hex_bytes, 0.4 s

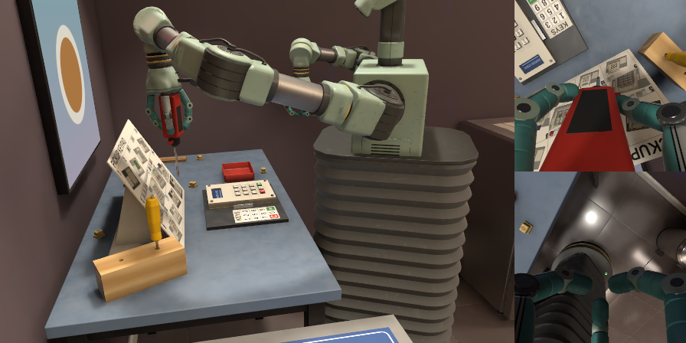R 153 397 1637, 0 100 0, 97 0 23, 20, tips 0 -18 133, 16 9 133, -15 9 133. L -228 276 1072, 6 100 0, 19 -1 -98, 40, tips 0 24 146, 35 -13 148, -16 -17 144. Base. Camera 1446, -1 35 94, 100 4 0

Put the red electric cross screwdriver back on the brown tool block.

7FE7FD800800800800DD4800800800800800800800800800513BCC89683B8153FCD2A8008008008008008008087EB7FE800800800
